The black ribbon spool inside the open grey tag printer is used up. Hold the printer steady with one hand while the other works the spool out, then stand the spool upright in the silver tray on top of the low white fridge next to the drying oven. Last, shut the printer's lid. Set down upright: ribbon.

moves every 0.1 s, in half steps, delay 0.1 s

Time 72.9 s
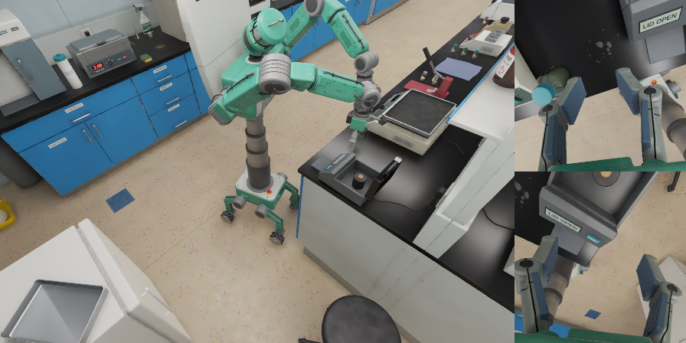C548 R587692454499600501453500412080e505608451 L606692504508598482417496445030e559598578

R552570482 L462554412487536492500
R543572483 L464556415487536492500
R533576487 L469566420487532492500
R522576490 L476574429489526492500
R513570494 L487578447493516495500
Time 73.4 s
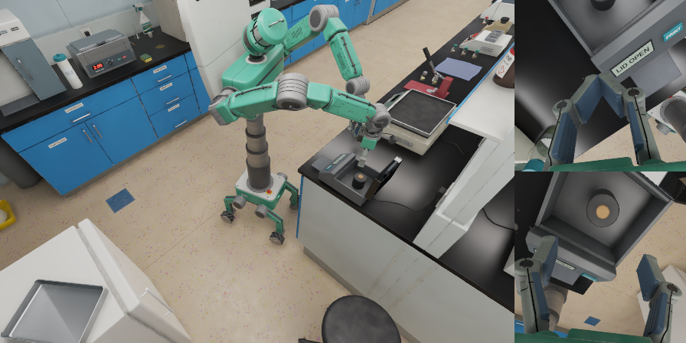C548 R600712449499600501453500412080e519625451 L597709481508595469404499473000e563610566

R507558497 L496574467496508497500
R504546499e515542492 L501564482e525560472
R502534500 L502548490498500500500e527550484
R500520502 L503526496e519532493
Le509518495
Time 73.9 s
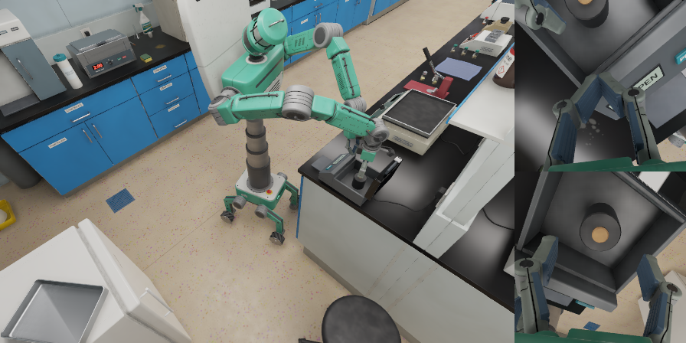C548 R602727448500600501453500412080e524635449 L596726473507594467402500479000e567624557

hold
hold
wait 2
R497494504 L499496504
L497494506
R497494506
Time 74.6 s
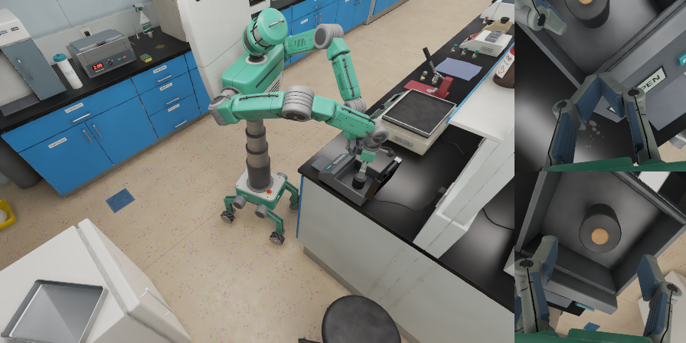C548 R602727448500600500453500412080e524636449 L596727473507594467402500479000e568625556

hold
hold
hold
R498520502 L499506504
R500544502 L501516504
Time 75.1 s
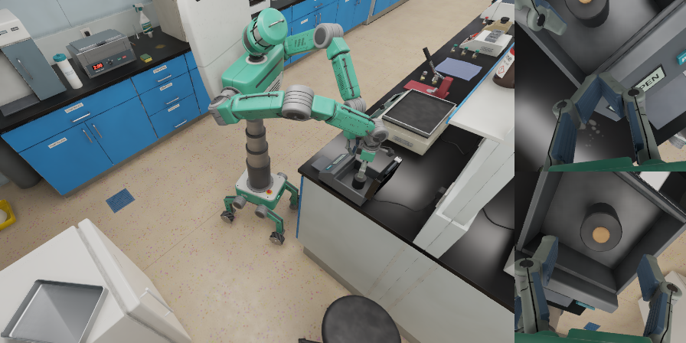C548 R602727448500600500453500412080e524635450 L596726473507594467402500479000e568625557

R502558502 L502520502
R502556502 L502518502
R499554504 L499512504
R499550504498498500464 L497506506
R499540504 L499506504
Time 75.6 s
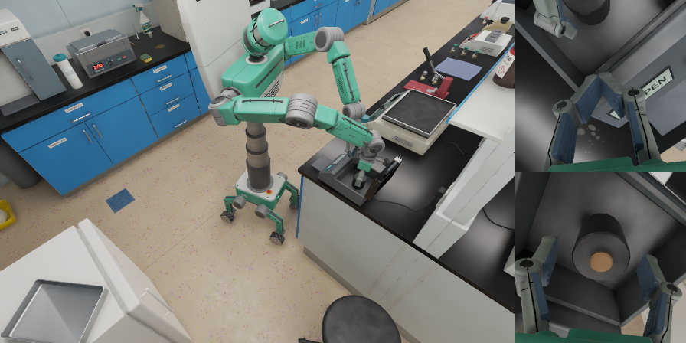C548 R602742448500600500453500411080e527644450 L596731473507594467402500479000e569628555

R499528504 L499508504
R499514504 L499510504
L499514504500500500500
hold
hold
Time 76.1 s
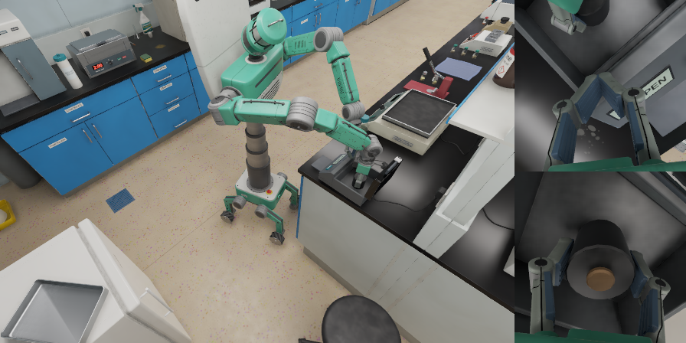C548 R602747448500600500454500411054e529649451 L596732473508594466402500479000e569628555

R500504502
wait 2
R500484502
R500460502
R502428500
R500410502500502500500e483456495
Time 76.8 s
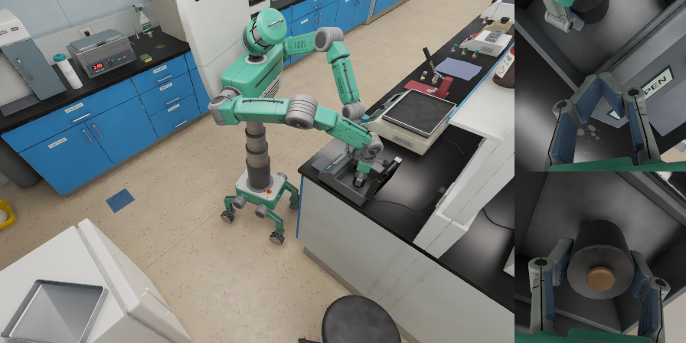C548 R602742448500600500454500411054e528646451 L596732473507594466402500479000e569629555

R500396502e481452495
R498390502
R496388499
R487392494500502502500 L499510504
R463408481500508500500 L499486508
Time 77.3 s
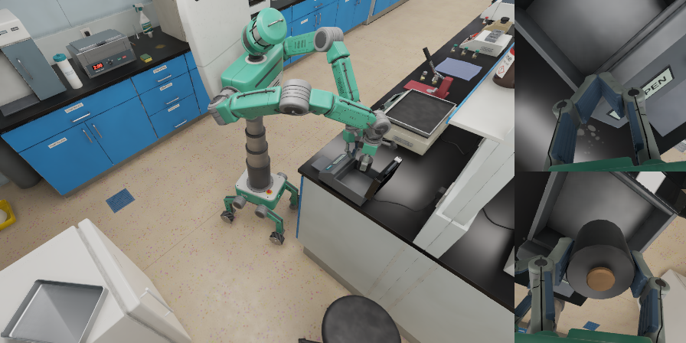C548 R601715448500600500453500412054e522631450 L596732473508594466402500479000e569629555

R439428467500512500500 L498456512
R416456457502516500500e432450458 L499416520
R403478453502518502500e429460453 L497400532500496500500
R399492450500518502500e430468456 L505412556502490502500
R403496451500518502500 L513434581503482505500
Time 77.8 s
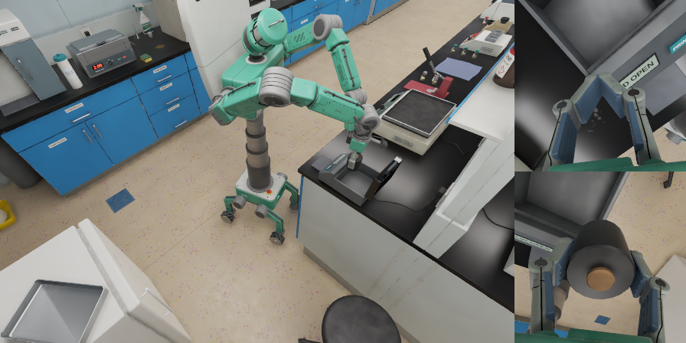C548 R582702437501600500442501418054e505615443 L596715478508594467403500477000e567618561

R405498451500518502500 L522458599503476505500
R405496451498518500500 L524472608504474503500
R403496451498518500500 L524480610504474503500
R401496451500518502500e426488469 L524482610503472505500
R403496449500518502500e426494469 L522484609505472505500
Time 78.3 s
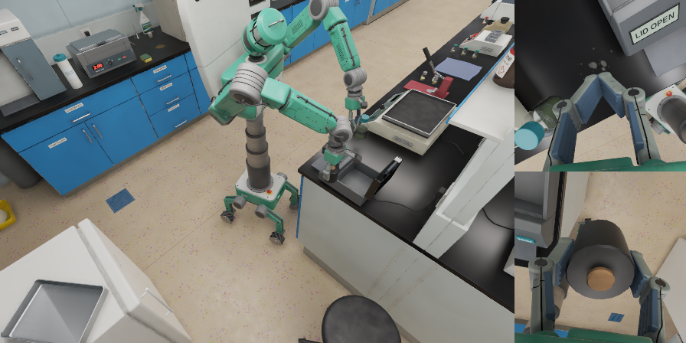C548 R556702423501600500429501429054e484606435 L602707504512595471410498456000e564602577

R403496449500518502500e425496475 L524482608505474505500
R403496449500518502500e426496479 L524482608506474503500
R403496449500518502500e426498483 L524482610506472503500
R403494449500518502500e425500485 L524482610506472503500
R403496449498518502500e427504490 L524484610503472505500
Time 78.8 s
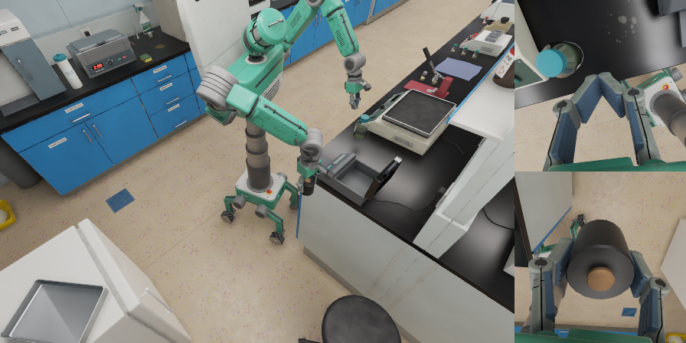C548 R530703409501600501418501442054e462604428 L608702533515597478424497435000e561593592

R403496449498518502500 L524482610503472505500
R403496449500518502500 L524482610506472503500
R407494452500518502500 L524482608506474503500
R411496452500516502500e461490514 L524482608506474503500
R420496458498514502500e503466533 L524482608506472503500
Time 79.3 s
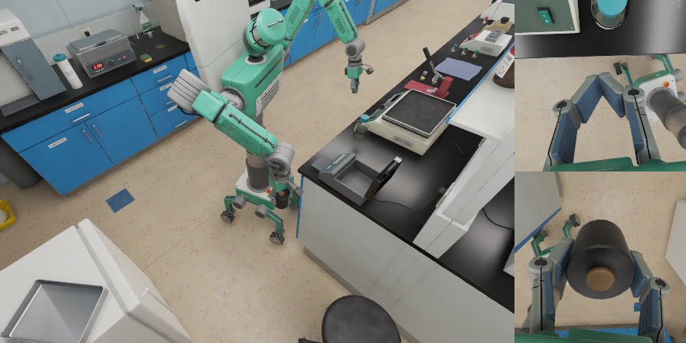C548 R505703395501600501410501456054e441605427 L615698561516598485443496418000e558588607

R433492462498512502500e526458539 L526482610504472503500
R446490471498510502500e527470531 L526484612504472503500
R459492479498508502500e517486517 L526484610506472503500
R475496490e511494506 L525482606506474503500
R490496496500502500500e506500499 L523480603506474503500
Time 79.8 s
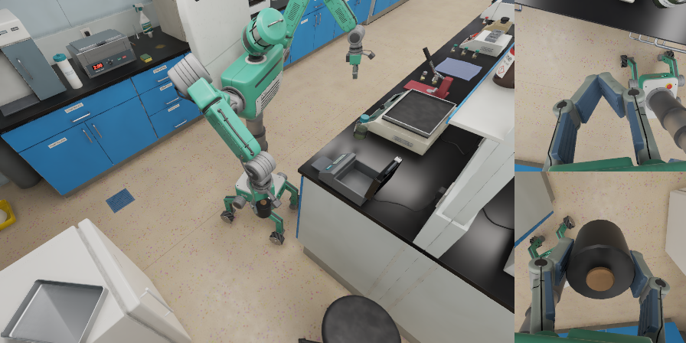C548 R490702387500600500406500465054e442597435 L621694589515598492466498406000e555585619

L520484595506476503500
L518486584504478503500
L515486567504482503500
L511490553504488501500
L507494530502494500500
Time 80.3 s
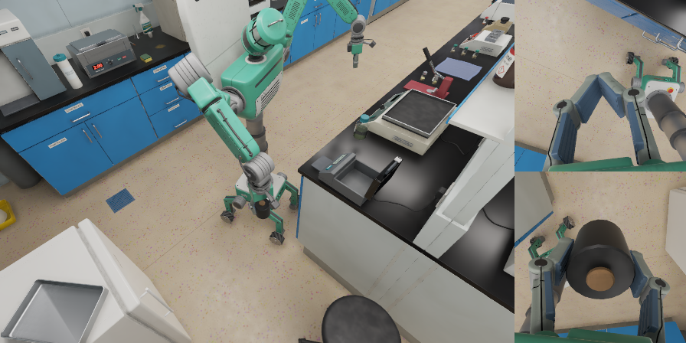C548 R490702386500600500406500465054e442597436 L626691611513599498485500401000e553585627

hold
L499498504
hold
hold
B500494494
B500484484
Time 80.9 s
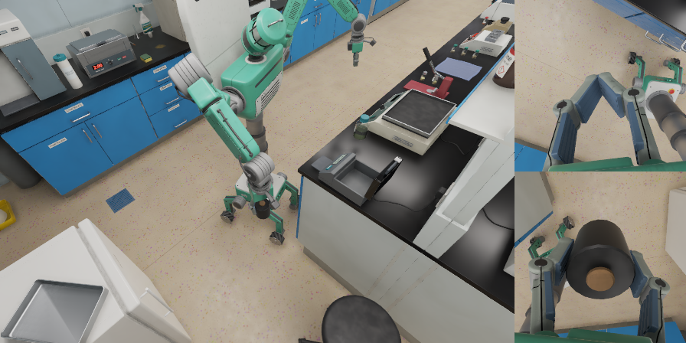C548 R490702386500600500406500465054e442597435 L627691613513599499486500401000e553585627

B499472472
R490506488 B498461461
B497451451
B497443444
B497438438
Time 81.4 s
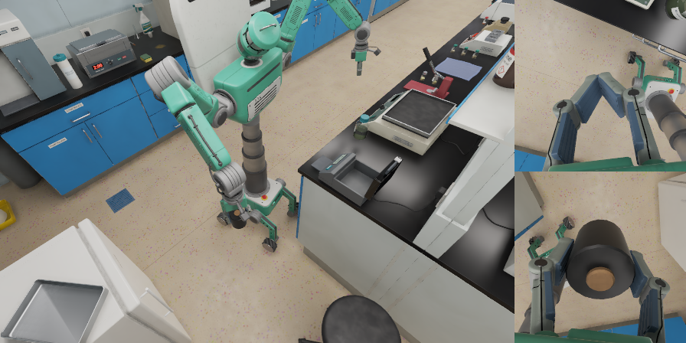C548 R463702374500600500403499476054e420598426 L625691584513599496475500403000e551584604

B496435434
B495434431
B495434431
B495437434
B495441439
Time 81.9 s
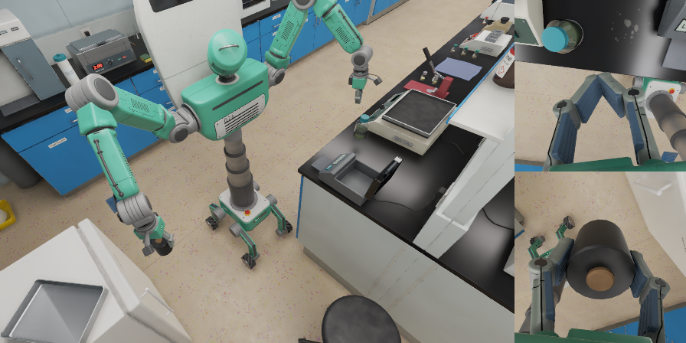C548 R397703354500600500400500501054e370597417 L605690518512599494452501412000e541585557

B496447445
B498455453
B499464463
B499475475
B499486486
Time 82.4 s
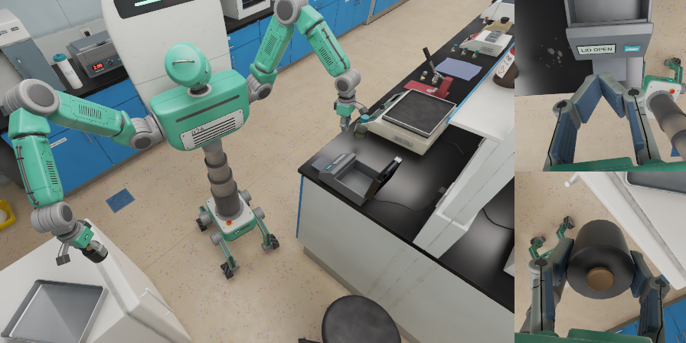C548 R344703350501600500402501520054e331597418 L580690472511599492437501423000e526585524

hold
hold
hold
hold
hold
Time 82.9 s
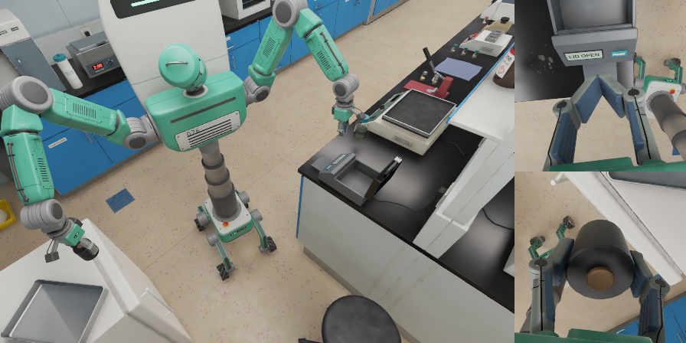C548 R340702352500600500402500522054e327596420 L578691469510599491435500424000e525585520

hold
hold
hold
hold
hold
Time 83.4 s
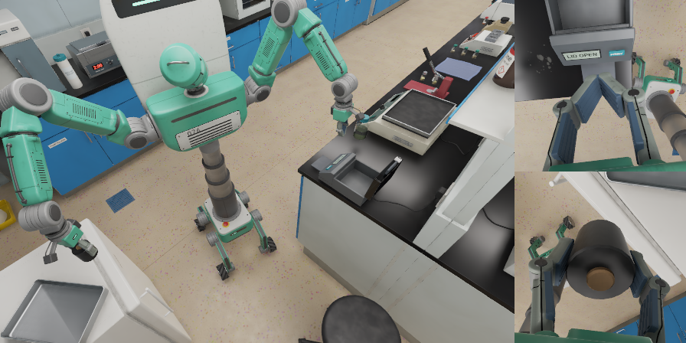C548 R338703351500600500402500522054e325597418 L576690467511599492435501424000e523585519

R482504487e509508481 B500500500
R457514466e517516462 L501498504
R436526448e506530450
R425530439500498500500
R419532438
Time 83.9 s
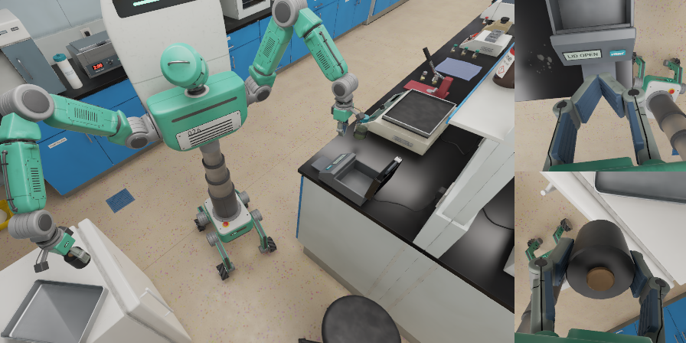C548 R331706345500600501402500522054e327600412 L577691468510599491435500424000e523585520

R419534438498498502500
R425542441
R432554446
R443570454
R455582464
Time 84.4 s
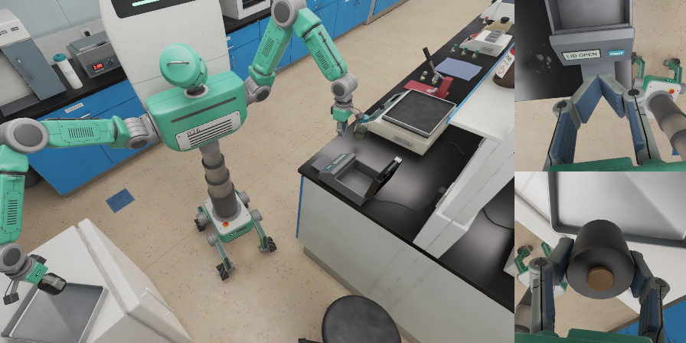C548 R310718328500600501402500521054e319618399 L576690468510599492435500424000e523585520

R471590477
R484592489e487576467
R493584495
R496568497
R498550500
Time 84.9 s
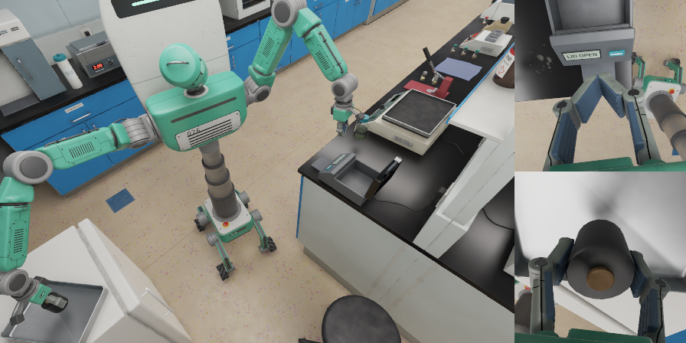C548 R302742321500600501402500521054e315638390 L577690468511599492435500424000e523585520

R500536502
R502520502
R502508502
R502502502
R501502504
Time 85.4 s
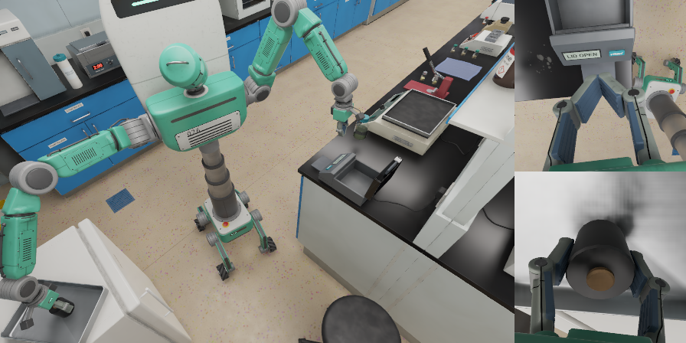C548 R301752321500600500402500521054e315645387 L577690468510599492435500424000e523585520

hold
hold
hold
R500496502
hold
hold
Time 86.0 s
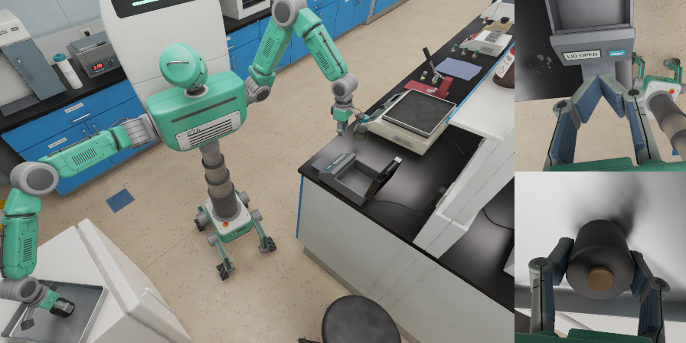C548 R301753320500600500402500521054e315646387 L577690468510599492435500424000e523585520

R501496504
R501496504500500500526
hold
hold
hold
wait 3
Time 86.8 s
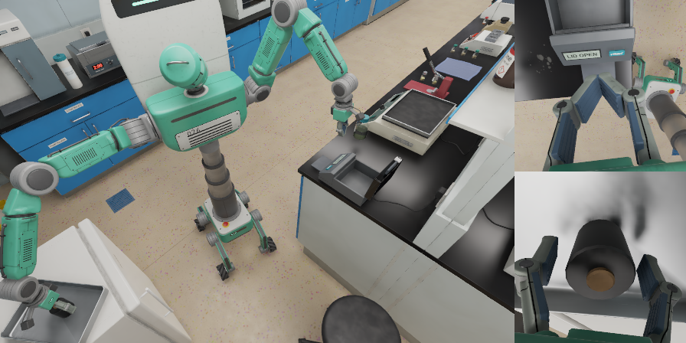C548 R301753321500600500402500521080e315646387 L577690468510599492435500424000e523585520

R501480504
R501456504
R502426502498498500500
R501404504
R502392511500500500500
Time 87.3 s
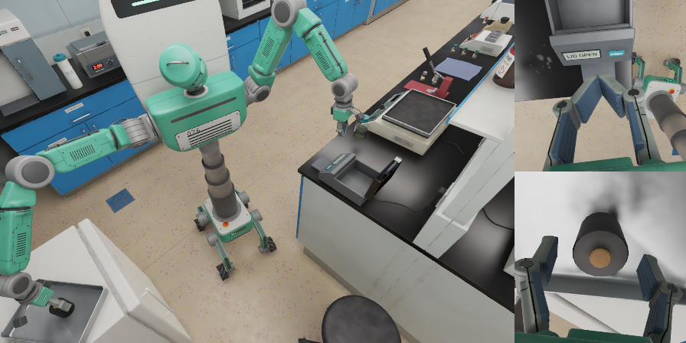C548 R301742321500600499402500520080e315640389 L577690468510599492435500424000e523585520

R507388517
R515394533
R522402550
R529416568
R535428581e531414554
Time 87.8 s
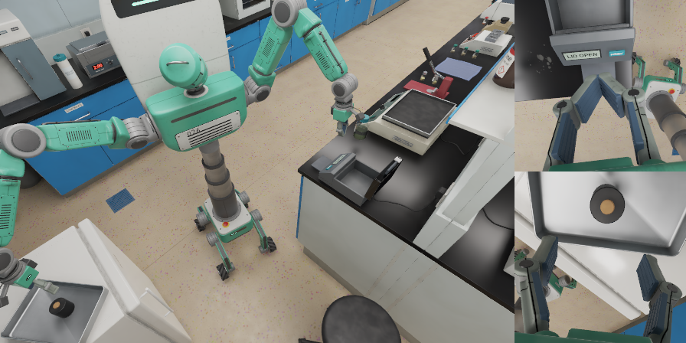C548 R305716328500600499402500520080e316620400 L577690468510599492435500424000e523585520

R535442581e553418546
R534452575e560430539
R528464564e556448530
R522472550e547460522
R513482533e531478511
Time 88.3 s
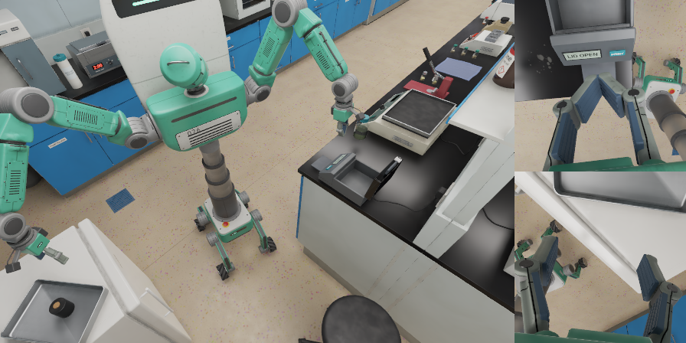C548 R313703347500600499402500520080e328599414 L577691468510599492435500424000e523585520

Re512494502
hold
hold
L521498483498502498500
L543498465496504497500
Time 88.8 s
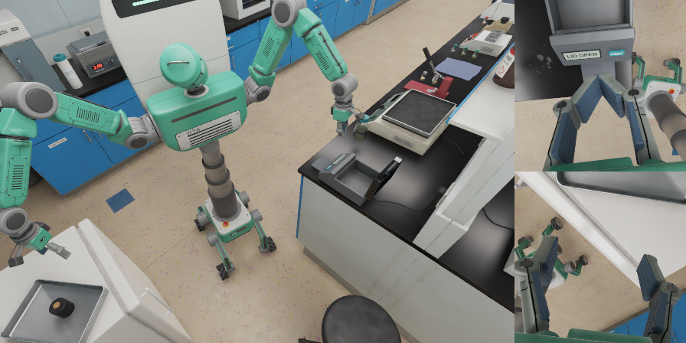C548 R314702349500600500402500520080e331596415 L577690467511599491435501424000e523585519

L559500449495506495500
L569500443493506495500
L571498439493506495500
L571496439493506493500
L569496439493506493500
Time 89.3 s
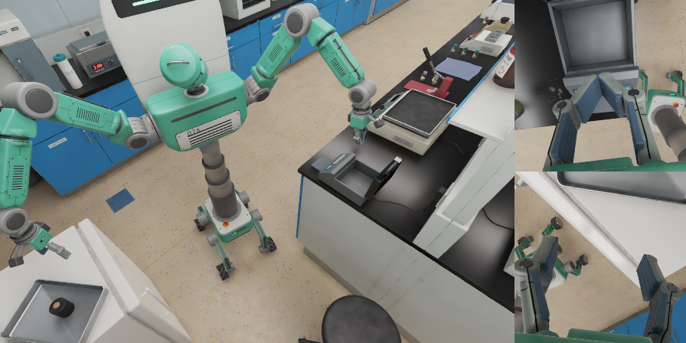C548 R314702349500600500402500520080e331596415 L593690452514598486431500428000e533591512

L569498439493506493500
L569498439493508493500
L571498439493508493500
L569500439495506495500
L568506436495504495500
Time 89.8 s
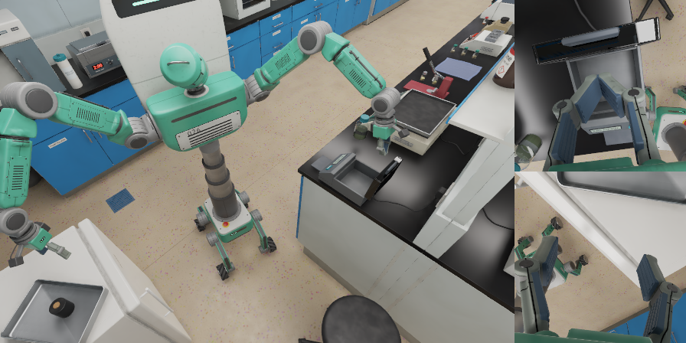C548 R314702349500600500402500520080e331596415 L612690435518596481426500432000e545603502

L564516436
L557528441
L539552460
L519572483
L492574513
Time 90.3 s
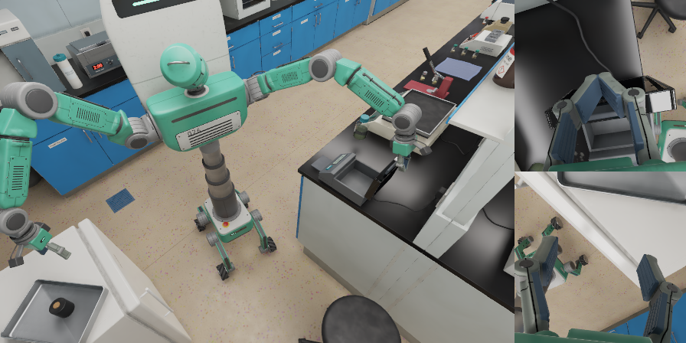C548 R314702349500600500402500520080e331596415 L626700421519596479426501433000e554623488

L470558535
L452526557
L442502569
L434508576
L437516574
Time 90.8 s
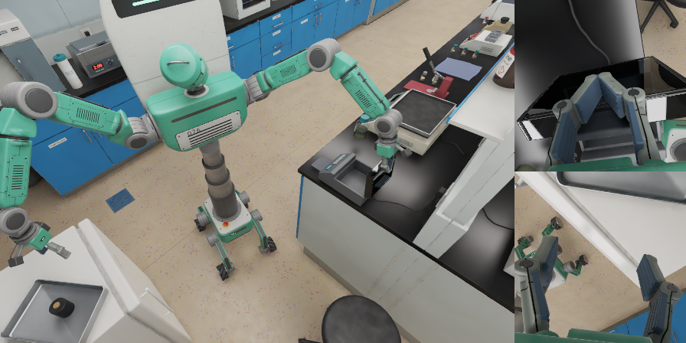C548 R313702350500600500402500520080e331596416 L615709432520596478426500433000e553616494

L442522569
L446534566
L451546559
L459554548
L472554536
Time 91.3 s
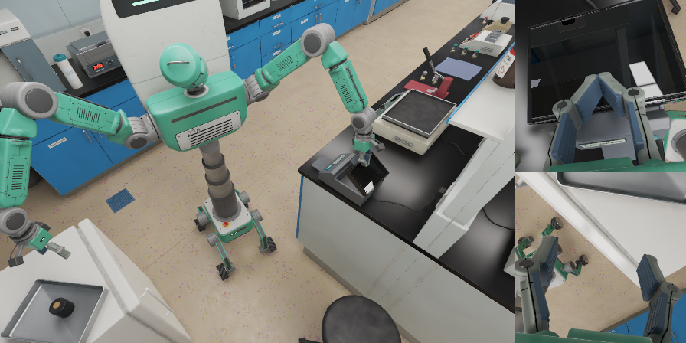C548 R314702350500600500402500520080e331596415 L601719448520596478426501433000e548606502

L481548527
L489538518
L492528511
L495520507
L497516504
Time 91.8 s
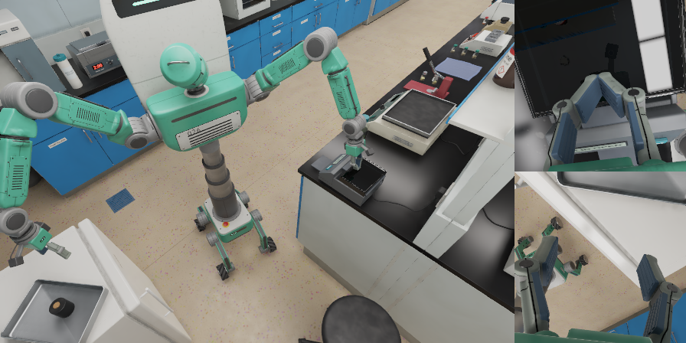C548 R314702349500600500402500520080e331596415 L597729453520596478426501433000e550609500

L497520506
L497522506
L497522506
hold
hold
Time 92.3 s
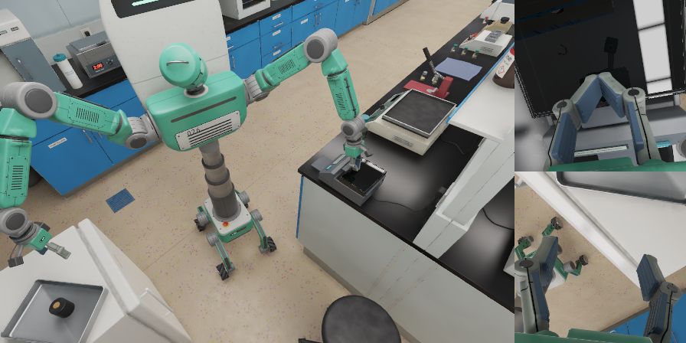C548 R313702349500600500402500520080e331596415 L596731454521595478426501433000e551610499

L499488504
L497458506500500502540
L492426513501500504540
L479408527507500507540
L467410539510500510540
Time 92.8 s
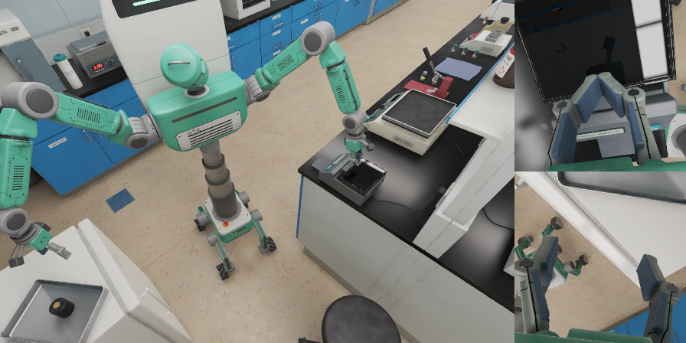C548 R314702349500600500402500520080e331596415 L595721455518596480426500433000e547605504

L459420548514500513540
L459432550514500515540
L464444547514500515540
L469456539512500512540e479480529
L477466529509500508540e486486522
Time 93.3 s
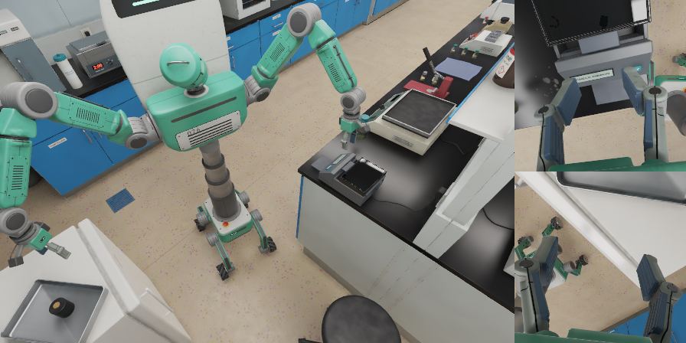C548 R314702349500600500402500520080e331596415 L585703467508599491425499433055e536592515

L489482516505500505540e492494509
L497494508502500502530e498500498
Le503502494
L502498502
R501496504
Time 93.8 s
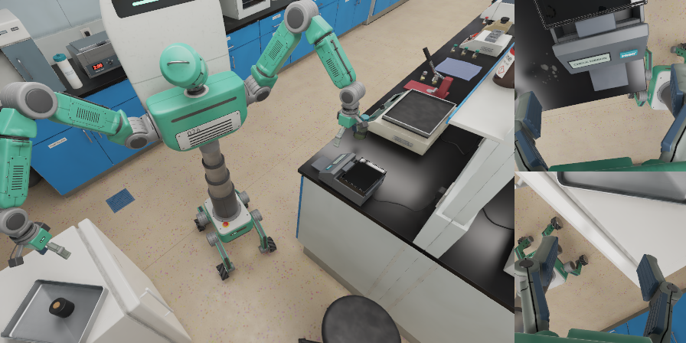C548 R314702349500600500402500520080e331596415 L583700469505600494425499433115e534590518

hold
hold
hold
hold
hold
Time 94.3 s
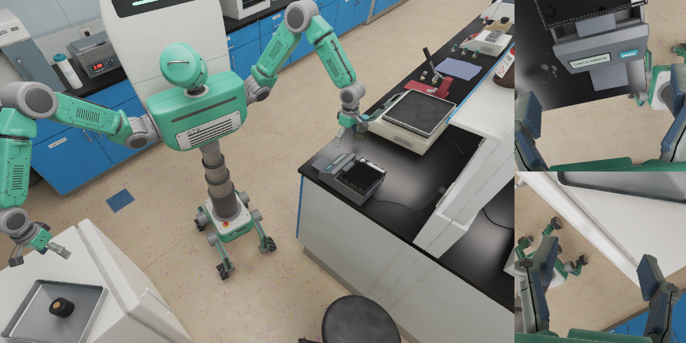C548 R314702349500600500402500520080e331596415 L583700469505600494425499433115e534590518

hold
hold
hold
hold
hold
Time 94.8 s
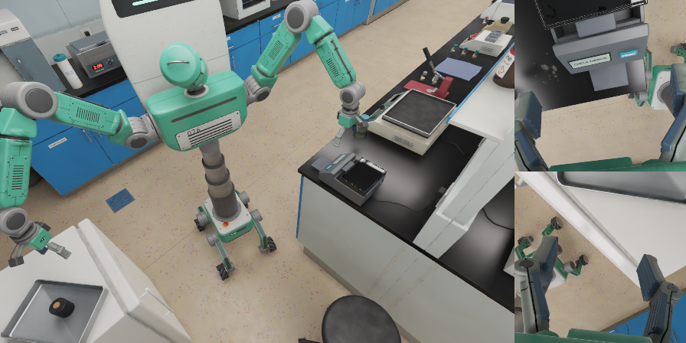C548 R314702350500600500402500520080e331596415 L583700469505600494425499433115e534590518

done
